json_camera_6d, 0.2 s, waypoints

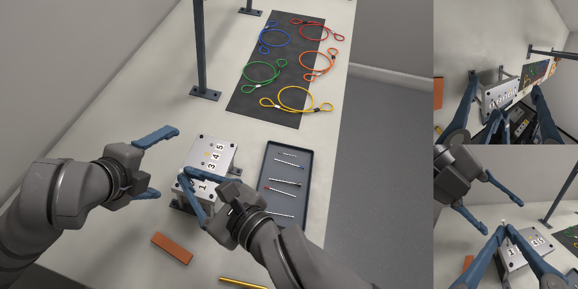R -56 65 558, -64 -38 66, 63 -76 17, 2. L -115 38 584, 31 -9 95, 30 -93 -19, 124. Camera 650, 0 -59 -80
{"right": {"position": [-0.056, 0.065, 0.558], "rotation": [-0.435, -0.530, -0.728, 0.631, -0.756, 0.173], "gripper": 0.002}, "left": {"position": [-0.115, 0.038, 0.584], "rotation": [-0.901, -0.345, 0.263, 0.302, -0.934, -0.190], "gripper": 0.124}}

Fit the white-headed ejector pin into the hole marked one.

{"right": {"position": [-0.056, 0.067, 0.561], "rotation": [-0.439, -0.530, -0.725, 0.630, -0.757, 0.173], "gripper": 0.000}, "left": {"position": [-0.115, 0.037, 0.584], "rotation": [-0.901, -0.346, 0.263, 0.303, -0.934, -0.190], "gripper": 0.124}}
